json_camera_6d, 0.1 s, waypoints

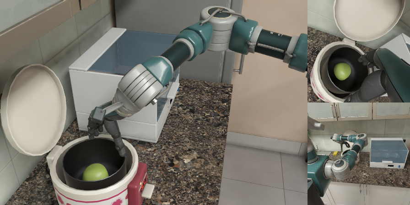R -118 101 809, 0 84 54, -77 -35 54, 92, tips 15 -7 125, 21 100 126, 4 100 125, -13 101 122, -27 100 104. Camera 1687, 0 -84 -54
{"arm": {"position": [-0.118, 0.101, 0.809], "rotation": [-0.641, 0.415, -0.646, -0.768, -0.349, 0.537], "gripper": 0.092, "thumb": [0.015, -0.007, 0.125], "index": [0.021, 0.100, 0.126], "middle": [0.004, 0.100, 0.125], "ring": [-0.013, 0.101, 0.122], "little": [-0.027, 0.100, 0.104]}}

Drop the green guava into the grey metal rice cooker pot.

{"done": true}
